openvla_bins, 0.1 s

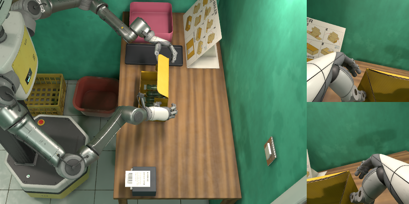R 62 14 1682, 21 -29 93, 95 28 -13, 47, tips 13 19 134, 25 81 135, 7 82 135, -11 82 131. L 70 -213 1820, 17 97 16, -97 20 -15, 47, tips 13 -18 134, 25 -81 135, 7 -82 135, -12 -82 131. Base. Camera 2418, 4 -52 -85

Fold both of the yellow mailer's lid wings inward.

130 121 133 128 128 128 116 128 128 128 128 128 128 128 128 128 128 128 128 129 136 124 127 129 128 119 128 128 128 128 128 128 128 128 128 128 128 128 128 128 128
